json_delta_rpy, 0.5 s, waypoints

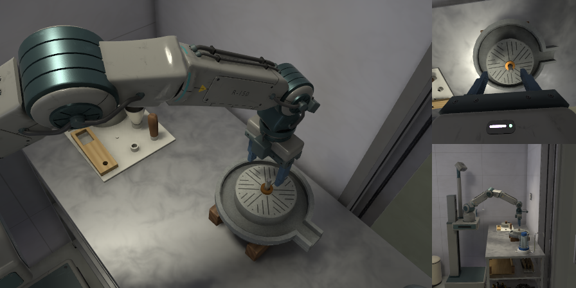R 652 -257 169, 0 0 -100, 1 -100 0, 72. Base. Camera 236 -524 807, 45 46 -77, 76 -64 6

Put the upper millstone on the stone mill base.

{"arm": {"position": {"x": -47.2, "y": 188.3, "z": 2.1}, "rotation": {"roll": 0.0, "pitch": 0.1, "yaw": 0.0}}, "base": {"forward": -0.2, "left": 0.0, "turn_left": 0.0}}
